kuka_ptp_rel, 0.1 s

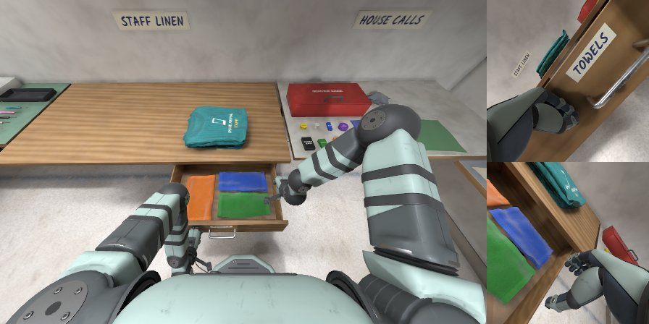R joints 109 13 26 121 29 45 0, 436 -148 852, 0 0 -100, 100 2 0, 61, tips 12 2 105, 18 76 106, 4 76 105, -11 76 102. L joints 61 -2 -3 105 -11 103 -8, 291 201 701, 38 1 -93, -93 -1 -38, 0, tips 12 -34 104, 18 -42 105, 4 -37 103, -10 -42 102. Torso joints 794. Base. Head 0 55. Camera 122 -1 1517, 57 0 -82, 0 -100 0

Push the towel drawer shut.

R: GRIP(61.2)
L: PTP_REL {A1 0.45, A2 0.03, A3 0.04, A4 -0.67, A5 0.08, A6 -0.57, A7 -0.13}
